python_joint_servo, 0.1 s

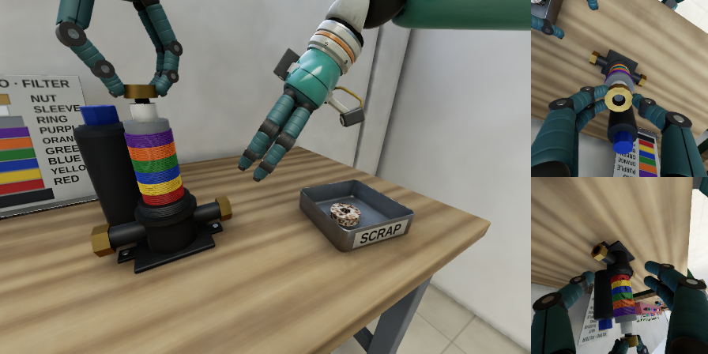R joints 73 59 -56 105 -81 63 73, 471 -69 160, 7 57 -82, -96 26 10, 70, tips 0 -44 146, 12 43 147, -12 43 146. L joints 107 44 -75 80 -77 95 -172, 506 77 257, 0 0 -100, -62 79 0, 30, tips 0 24 145, 12 -22 146, -12 -24 146. Torso joints 479. Base. Head -12 24. Camera 198 -20 252, 89 -20 -41, -21 -98 0
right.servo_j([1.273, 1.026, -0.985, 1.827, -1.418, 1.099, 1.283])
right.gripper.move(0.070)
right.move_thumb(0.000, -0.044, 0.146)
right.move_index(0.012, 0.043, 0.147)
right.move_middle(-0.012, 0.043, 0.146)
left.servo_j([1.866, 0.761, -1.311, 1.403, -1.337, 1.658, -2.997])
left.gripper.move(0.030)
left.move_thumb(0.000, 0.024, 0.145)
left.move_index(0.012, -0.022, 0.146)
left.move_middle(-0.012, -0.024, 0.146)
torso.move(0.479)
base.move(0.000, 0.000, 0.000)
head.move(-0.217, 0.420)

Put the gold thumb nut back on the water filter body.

right.gripper.move(0.071)
right.move_thumb(0.000, -0.045, 0.146)
left.servo_j([1.868, 0.762, -1.316, 1.404, -1.335, 1.653, -2.917])
left.gripper.move(0.034)
left.move_thumb(0.000, 0.027, 0.145)
left.move_index(0.012, -0.025, 0.146)
left.move_middle(-0.012, -0.026, 0.146)
